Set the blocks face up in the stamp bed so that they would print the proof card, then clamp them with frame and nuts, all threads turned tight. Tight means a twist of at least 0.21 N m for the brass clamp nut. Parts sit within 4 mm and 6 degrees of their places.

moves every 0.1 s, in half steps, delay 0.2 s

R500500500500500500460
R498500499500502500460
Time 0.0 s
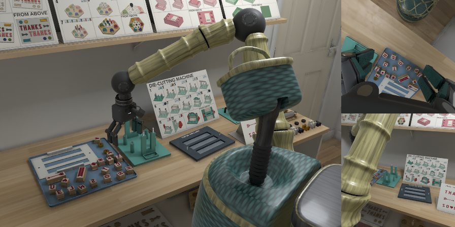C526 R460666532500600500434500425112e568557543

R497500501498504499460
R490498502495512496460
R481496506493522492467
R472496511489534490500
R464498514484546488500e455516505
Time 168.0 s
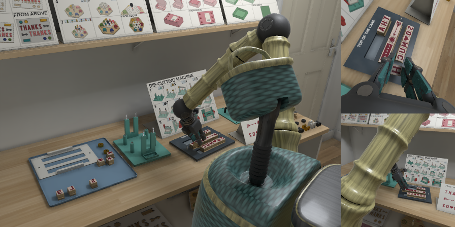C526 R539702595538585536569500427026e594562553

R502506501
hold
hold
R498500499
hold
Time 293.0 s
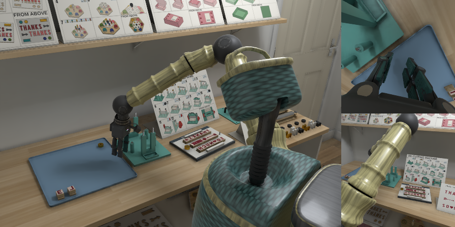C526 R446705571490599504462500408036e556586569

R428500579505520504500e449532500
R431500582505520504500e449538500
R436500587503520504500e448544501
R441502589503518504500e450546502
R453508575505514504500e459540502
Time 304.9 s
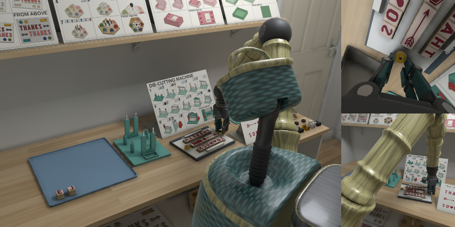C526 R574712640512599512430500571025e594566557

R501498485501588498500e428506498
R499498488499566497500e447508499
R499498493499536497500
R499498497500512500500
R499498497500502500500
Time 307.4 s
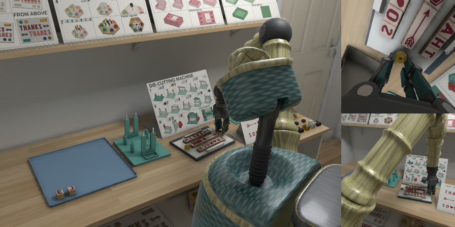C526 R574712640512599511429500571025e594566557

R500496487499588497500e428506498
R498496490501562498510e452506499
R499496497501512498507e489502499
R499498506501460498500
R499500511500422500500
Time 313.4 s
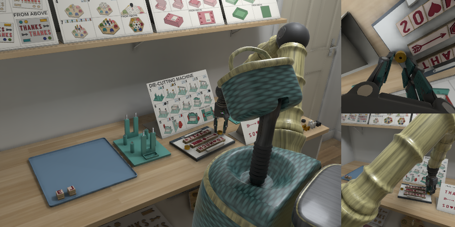C526 R571712642502599517401500510032e615571559

R509498491501598498500e392478494
R510498489501606498495
R509498486500606500500
R507498486498606499500e404498496
R503496486499600497500e415504497
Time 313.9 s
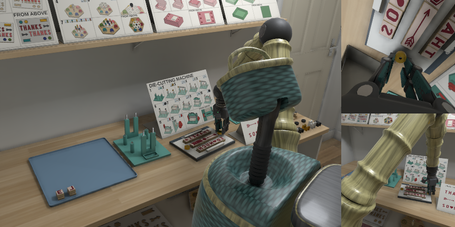C526 R574712640512599512429500571025e594566557

R500496487499586497500e430506497
R498496490501566498500e449506500
R498496495501538498500e471504499
hold
hold
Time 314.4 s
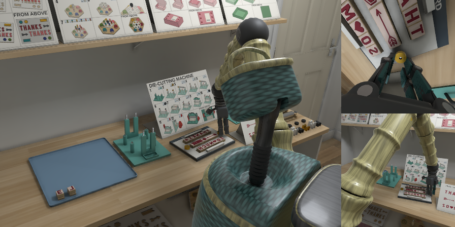C526 R575712637517599498507501600025e575567557

hold
R498498504502474501510
R497498507502444501507
R497498512500420500500e560492500
R497498512500404500500
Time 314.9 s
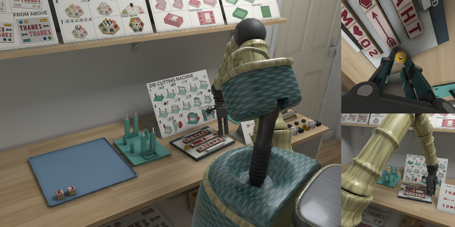C526 R575712637517598499505500600027e574567557

R495498511499398502500
R490498511499394502500e599504506
R487500509500396500500e607512508
R488500507502400501500e609520509
R488498503502414501500e601524507
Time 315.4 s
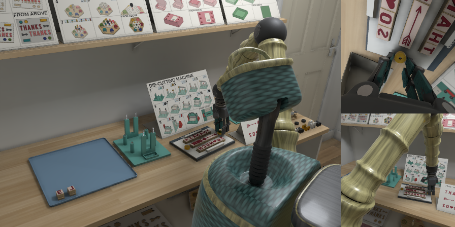C526 R574712640512599512426501567032e595566557

R491498500500438500490e575522505
R496500498500488500500e513506502
R504500497500542500500
R507498495500578500500
R511498492500598500500e393478492
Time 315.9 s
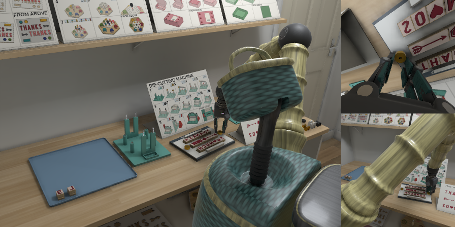C526 R572712641503599517401500512026e615570559

R510498489501606498495e393486495
R509498486501606498500
R507498486501606498500
R503498486499602497500e411504497
R500498487499586497500e431508500
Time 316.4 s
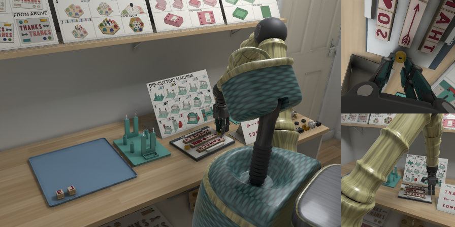C526 R575712640514599509445500583025e590566557

R498498490501562498510e452506499
R499498497501512498507
R497498505500460500500
R497498510500424500500
R497500512500406500500e574494503
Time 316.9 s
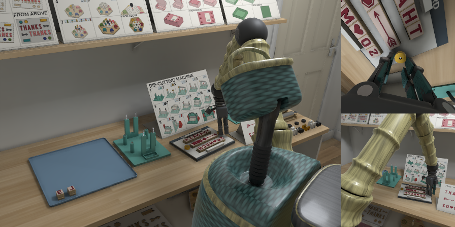C526 R575712637517598499503500600033e575567557

R495500511500398500500e591498504
R492498512500396500500e598504505
R489498508500398500500e604512506
R486498506499400502500
R488500503501414503500
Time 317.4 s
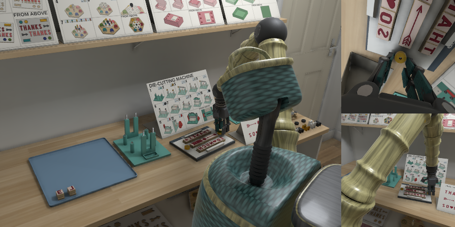C526 R574712640512598512426501567032e595566557

R491500500502438501490
R496498498500490500500e513504500
R504498497500542500500e457488497
R507498495500578500500
R511496492501594498500e394478493
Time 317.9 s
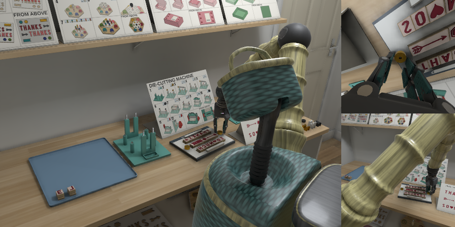C526 R571712642502599517401500512032e615570559

R509496491501602498500
R508496488500604500500
R507496486500606500493e407498495
R505496485501602498504e419504498
R502496487499586497500e434506499
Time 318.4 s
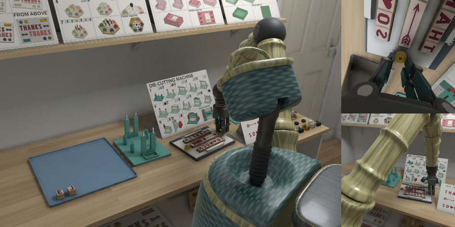C526 R575712640514599509445500584027e589566557

R498496490499566497500e451508501
R498496495500536500500e474504499
R499496497502512501500
hold
hold
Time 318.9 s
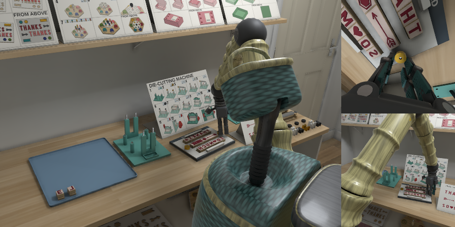C526 R575712637517598497512501599027e574567557

R498496499500498500500
hold
hold
R498498504500474500510
R499498506499448502506
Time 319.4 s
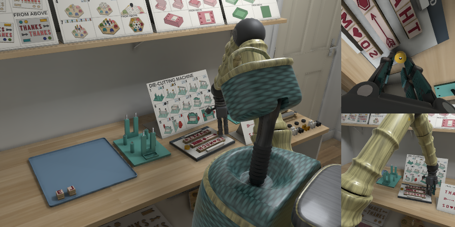C526 R575712637517598497513501599027e573567557

R498498508499428502500e560492500
R497498510502414501500e572492502
R495498511502410501500e577496502
R491498509500410500500e579502503
R493500505500424500500
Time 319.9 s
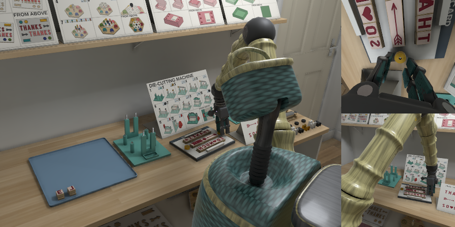C526 R575712639516598506463501593037e584566557

R493500505500446500490
R499498502500492500500
R502498496500536500500
R505498494500568500495e439494497
R505498489500588500500e426496497
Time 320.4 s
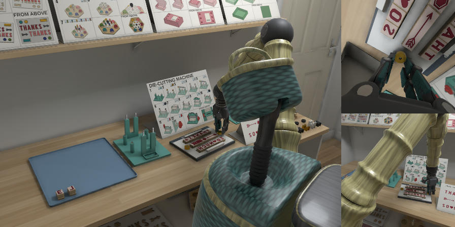C526 R573712640511599513420501560026e597566557

R506498487501596498500e419500496
R504498487501592498500e424504496
R502498487501578498500e436506498
R500498491501556498510e453506500
R499498497501508498507e487502498
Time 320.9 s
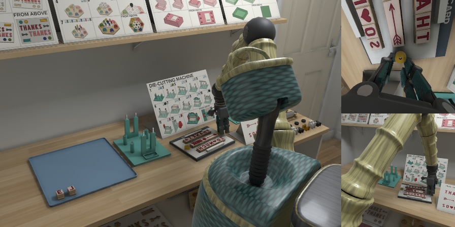C526 R575712638516599502484501599025e580566557

R500498504501458498500e522496500
R499498511500424500500
R497500512500404500500e572496502
R492500512500396500500e588500503
R490498511500396500500e596504504
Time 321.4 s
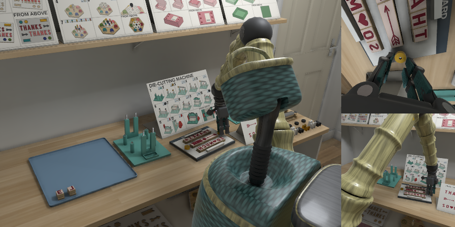C526 R575712638517599503476501597032e581566557

R489498508500398500500e602510505
R487498505502400501500e607520508
R488498503502414501500
R490500502500440500490
R496500500500490500500
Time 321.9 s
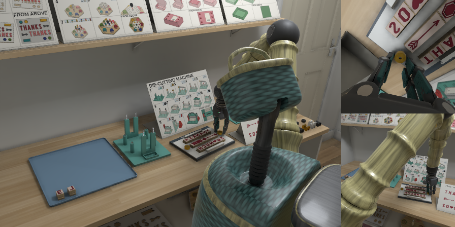C526 R572712641507598516406501534032e608568558

R505498498500542500500e457486497
R507498495500578500500
R511498492500598500500
R510498489500604500495e391484491
R509498486501606498500e399492493
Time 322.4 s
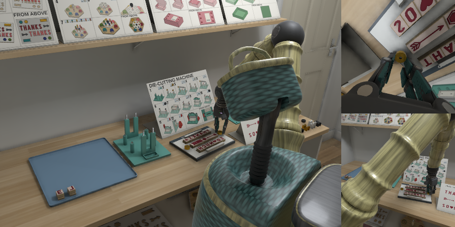C526 R573712641507599515408500539025e606568558

R505498485499604497500e404498496
R503498486499600497500e412504497
R500498487501586498500e430506497
R498498490501566498500e450506498
R498498495500538500500e471504499
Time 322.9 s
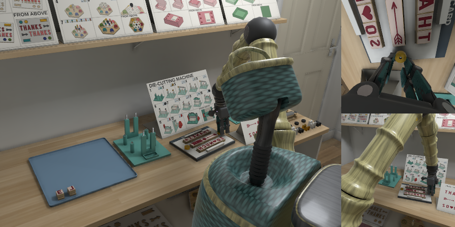C526 R575712638516599503481501598025e581566557

hold
hold
R498498504500472500510
R497498507500444500507e540494500
R497498510500420500500e562492501
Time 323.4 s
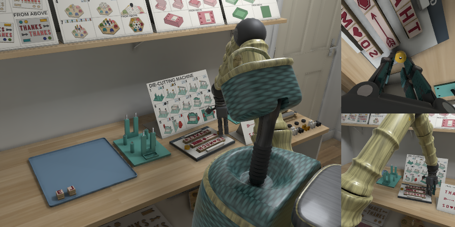C526 R575712637517599497513501599025e574567557

R497498512500404500500e577494502
R494498513499396502500
R490498511499396502500
R488500507502398501500e600510504
R487500505502400501500e607520508
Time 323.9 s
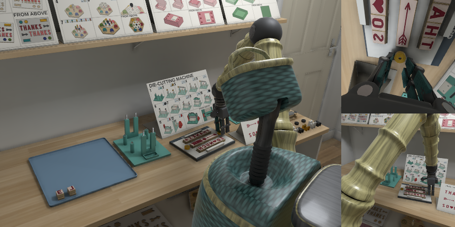C526 R574712640514599509440501580032e591566557

R488498503500414500500e600524509
R492498503500438500490e574522507
R498500499500490500500
R504500495500542500500
R507498495500578500500e410476492
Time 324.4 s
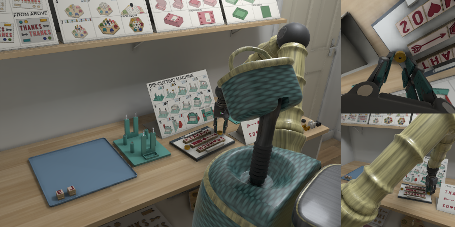C526 R571712642502599517400501510031e616571559

R509498491501596498500e395480491
R510498489501604498496e390486493
R509498486500608500500e393490495
R507498486498608499500e402498497
R503498484499604497500e411504497
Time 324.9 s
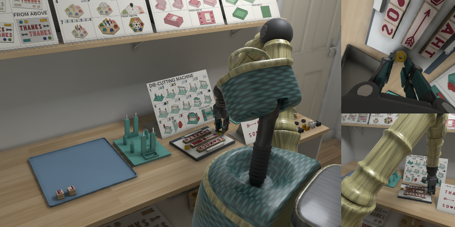C526 R574712640512599512429500570025e595566557

R500498487502588496500e428506498
R498498490501562498510e449506500
R497498496500510500507e488502501
R497498505500460500500e524496501
R499498511500424500500
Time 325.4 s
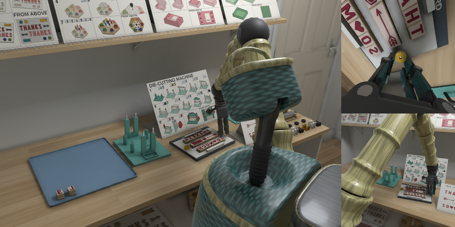C526 R575712637517599499506501600028e576567557

R498500513500406500500e572496502
R494500513500396500500e590498502
R490498511502396501500e597504503
R488498507502396501500e605510504
R487498505500400500500e609520509
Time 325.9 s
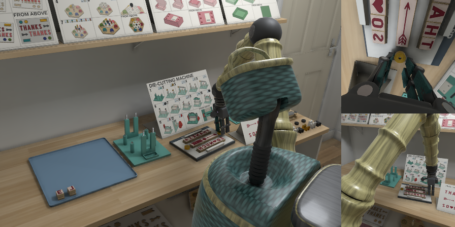C526 R574712640514599509441501581032e590566557

R488500503500414500500
R492500503500438500490
R496500498500490500500
R504498495500542500500e455486496
R508498493500578500500
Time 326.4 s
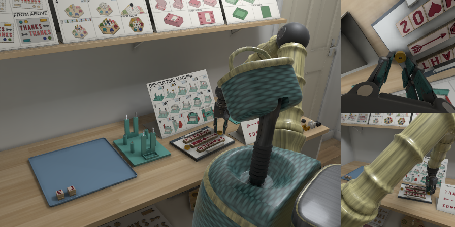C526 R571712642503599517400501510031e616571559

R509498491500596500500
R508498488500604500495e392486494
R509498486501606498500e400492496
R507498486499606497500e406498497
R503498484499602497500e412504497
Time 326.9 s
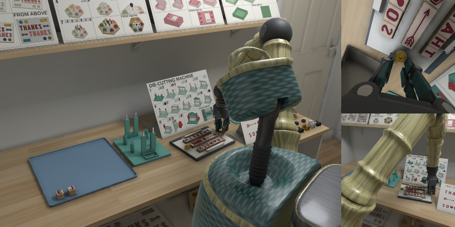C526 R574712640512599512430500571025e595566557

R500498487501586498500
R498498490501568498500
R496498494500538500500
R496498498500512500500
hold
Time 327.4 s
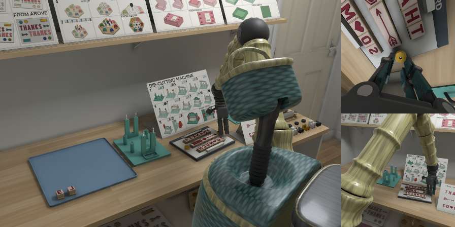C526 R575712637517599498507501600025e575567557

hold
R496498503500474500510
R497498507500444500507e540494500
R495498511499418502500e564492500
R497498512499402502500e579494503
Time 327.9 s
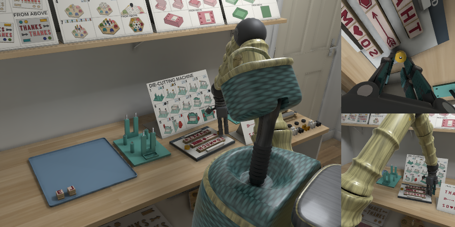C526 R575712637518598498506501600026e574567557

R494500513502396501500e589498504
R490500511502398501500
R488498507499396502500
R488498507500400500500e612522508
R489500504500414500500e603526508
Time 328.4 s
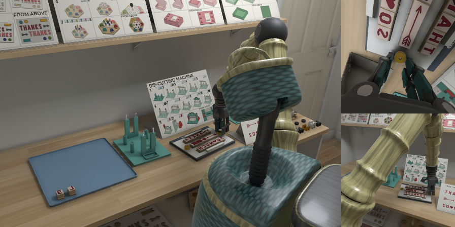C526 R573712640512598512426501567032e596566557

R493500501500440500490
R496498498500490500500
R504498497500542500500
R507498495500578500500e414476494
R509498491500596500500e399478493
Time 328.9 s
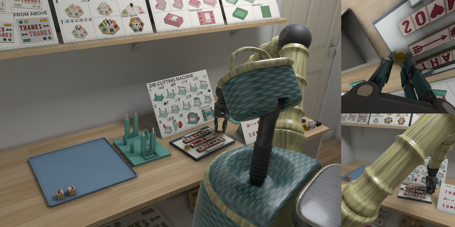C526 R572712642503599517401501512026e615571559

R510498489501604498495e393484492
R509498486501606498500e397490492
R505498485501606498500e402498495
R503498484501602498500
R500498487499588497500
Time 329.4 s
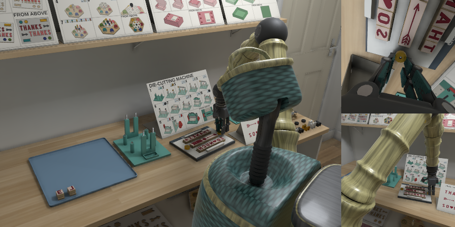C526 R575712640514599509445500584025e591566557

R498498490499562497510
R497498496500512500507
R497498505500460500500e531496500
R499498511500422500500
R498500513500404500500
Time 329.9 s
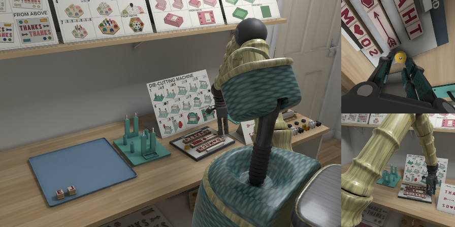C526 R575712637517599499504501600033e575567557

R492498512502398501500e588498503
R488498510502396501500e602504505
R489500508500396500500e607512508
R488500507500398500500
R488498503499414502500
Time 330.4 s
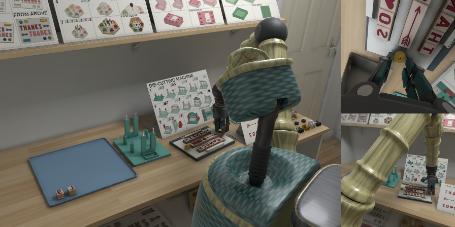C526 R573712640512598512426500567032e596566557

R491498500500438500490
R498500499500492500500e513504502
R504500497500542500500e457486497
R507500495500578500500
R511500492500596500500e391476491
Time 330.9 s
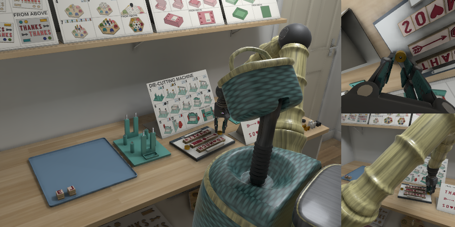C526 R572712642503599517401501512026e615571559

R510500489501606498495e388482492
R509500486501608498500e394490493
R507500486501606498500e402498495
R503500484499602497500e411504497
R500500487499586497500e427506500
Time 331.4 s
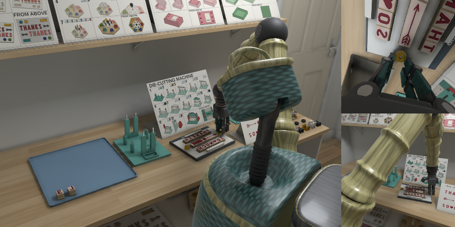C526 R575712640514599509445500583025e591566557

R498500490501566498500e446506501
R498500495501538498500
hold
R498500499500504500500
hold
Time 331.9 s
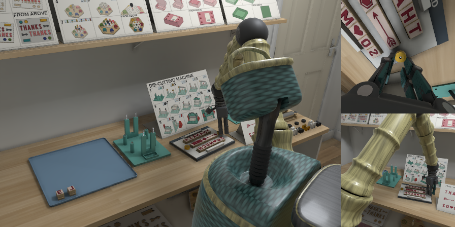C526 R575712637517599497511501599025e575567557

R497500501500496500510
R496500503500474500507
R496500507500446500500
R497498510500422500500e560492500
R497498512499406502500
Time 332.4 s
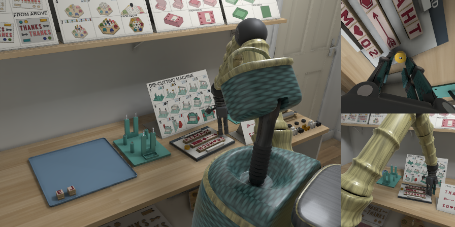C526 R575712637517598498504501600034e575567557

R494498513501398503500
R492498512502396501500e592504503
R488498507500396500500e605512504
R488498505500402500500e609522509
R488500503500414500500
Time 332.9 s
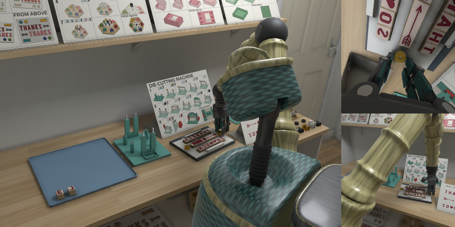C526 R574712640512599512425501567032e596566557

R491500500500438500490
R496500498500490500500
R504498497500542500500e455486496
R507498495500578500500
R511498492500596500500
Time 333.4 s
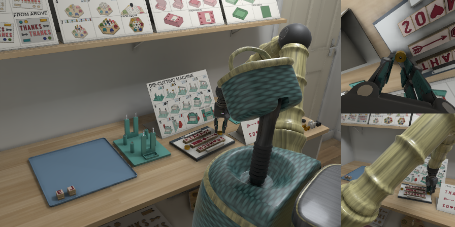C526 R572712641503599517401501512025e615571559

R510498489501604498495e393482492
R509498486501606498500
R507498486501606498500
R503498484499602497500e412504497
R500498487499588497500e431506500
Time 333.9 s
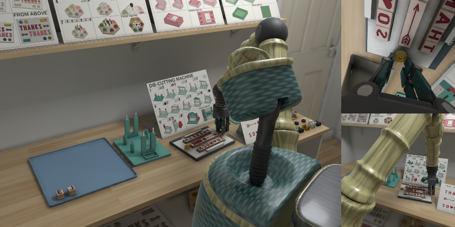C526 R575712640514599509445500584025e591566557

R498498490501562498510e452506499
R499498497501510498507
R500498504500460500500
R499498511500424500500
R497500512500404500500e574496503
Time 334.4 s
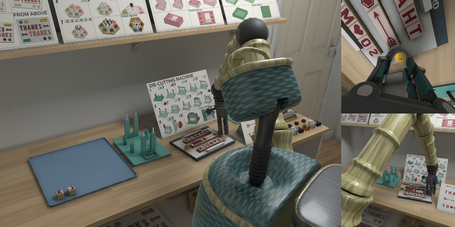C526 R575712637517598499503500600033e576567557

R492498512500396500500e593498505
R490498511500396500500e598504505
R489500508500396500500e604512506
R488500505501402503500e608522506
R488498503501416503500e599524506
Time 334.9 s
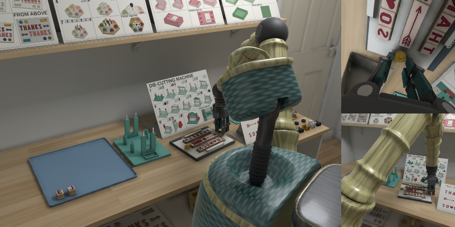C526 R573712640512599512425501567032e596566558

R491498500500438500490e574524507
R496498500500488500500e513504502
R505500498500542500500
R509500495501578498500e410474494
R510500494501598498500e394478493
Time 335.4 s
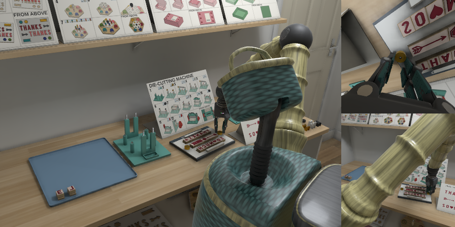C526 R572712641502599517401500512026e616571559

R512500490501606498495e388484492
R510500489501606498500
R507500486501606498500
R505498485499602497500e410502498
R502498487499586497500e431506500
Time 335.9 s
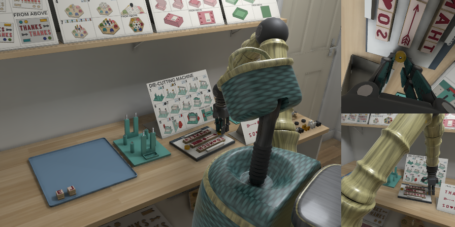C526 R574712640514599509445500583025e591566557

R501498489501568498500e449506500
R499498493501538498500
hold
hold
R498500504500474500510
